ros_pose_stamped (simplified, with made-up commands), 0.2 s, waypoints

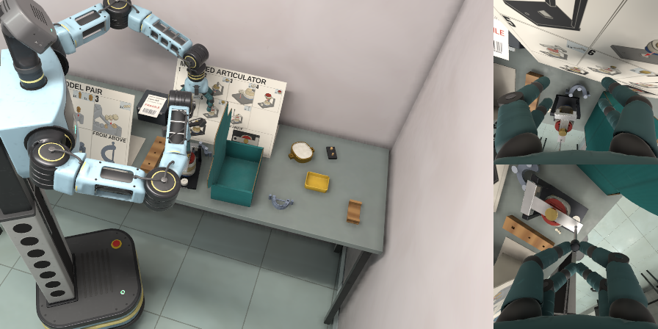R 419 -38 1016, -7 0 -100, 15 -99 -1, 7, tips 19 -12 130, 19 11 131, -19 6 130, -19 -4 131. L 535 192 991, 1 -1 -100, 98 -20 1, 72, tips 19 44 131, 19 -45 131, -19 -45 131, -19 44 131. Base. Camera 264 -1050 2193, 24 59 -77, 96 -28 8
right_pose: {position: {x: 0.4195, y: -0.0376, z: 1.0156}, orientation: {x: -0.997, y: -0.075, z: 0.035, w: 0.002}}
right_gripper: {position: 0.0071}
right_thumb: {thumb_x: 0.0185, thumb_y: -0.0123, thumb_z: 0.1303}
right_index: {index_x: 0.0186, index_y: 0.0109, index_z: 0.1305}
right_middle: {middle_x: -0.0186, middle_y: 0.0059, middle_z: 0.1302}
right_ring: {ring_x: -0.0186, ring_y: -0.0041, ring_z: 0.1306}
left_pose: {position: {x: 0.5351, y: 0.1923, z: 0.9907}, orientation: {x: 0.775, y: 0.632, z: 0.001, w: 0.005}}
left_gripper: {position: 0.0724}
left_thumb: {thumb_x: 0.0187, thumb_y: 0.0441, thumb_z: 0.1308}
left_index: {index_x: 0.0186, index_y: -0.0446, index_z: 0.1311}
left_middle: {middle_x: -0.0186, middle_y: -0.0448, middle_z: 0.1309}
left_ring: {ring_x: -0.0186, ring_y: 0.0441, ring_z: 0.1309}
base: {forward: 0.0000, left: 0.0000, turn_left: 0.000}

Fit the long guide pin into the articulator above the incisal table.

right_pose: {position: {x: 0.4196, y: -0.0372, z: 0.9991}, orientation: {x: -0.997, y: -0.075, z: 0.034, w: 0.003}}
right_gripper: {position: 0.0000}
right_thumb: {thumb_x: 0.0185, thumb_y: 0.0055, thumb_z: 0.1218}
right_index: {index_x: 0.0186, index_y: -0.0160, index_z: 0.1151}
right_middle: {middle_x: -0.0186, middle_y: -0.0190, middle_z: 0.1140}
right_ring: {ring_x: -0.0186, ring_y: 0.0220, ring_z: 0.1133}
left_pose: {position: {x: 0.5347, y: 0.1919, z: 0.9910}, orientation: {x: 0.775, y: 0.632, z: 0.001, w: 0.005}}
left_gripper: {position: 0.0718}
left_thumb: {thumb_x: 0.0187, thumb_y: 0.0438, thumb_z: 0.1309}
left_index: {index_x: 0.0186, index_y: -0.0442, index_z: 0.1312}
left_middle: {middle_x: -0.0186, middle_y: -0.0444, middle_z: 0.1310}
left_ring: {ring_x: -0.0186, ring_y: 0.0437, ring_z: 0.1310}
base: {forward: 0.0001, left: -0.0002, turn_left: 0.000}
